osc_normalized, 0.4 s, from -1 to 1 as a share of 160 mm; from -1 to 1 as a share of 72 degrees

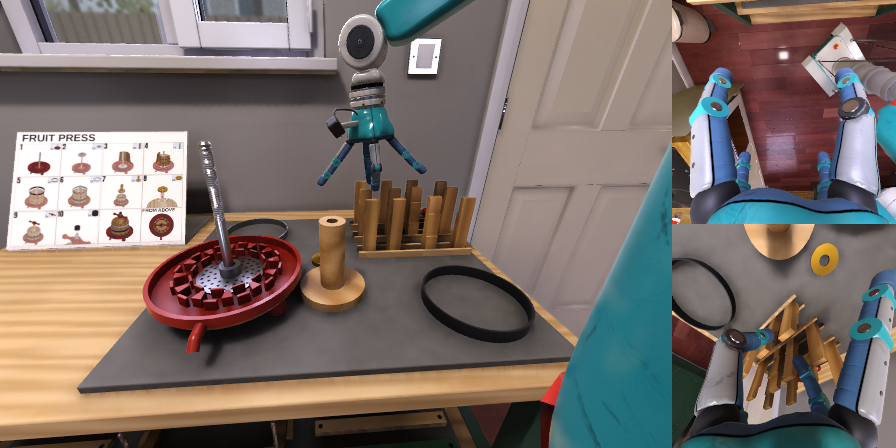R 419 -454 177, -9 -8 -99, 73 -68 -1, 34, tips 0 -24 123, 96 0 109, 0 24 123, -94 0 111. L 411 289 403, 0 0 -100, 0 -100 0, 126, tips 0 73 123, 73 0 123, 0 -73 123, -73 0 123. Base. Head -46 24. Camera 141 -67 298, 63 -66 -41, -72 -70 0

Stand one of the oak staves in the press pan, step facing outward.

[-0.001, -0.003, -0.066, -0.004, -0.001, -0.004, 0.45, 0.000, 0.000, 0.000, 0.000, 0.000, 0.000, 0.000, 0.000, 0.000, 0.000, 0.000, 0.000, 0.000, 0.000, 0.000, 0.000, 0.000, 0.000, -1.00, 0.000, 0.000, 0.000, 0.000, 0.000, 0.000, 0.000, 0.000, 0.000, 0.000, 0.000, 0.000, 0.000, 0.000, 0.000, 0.000, 0.000]
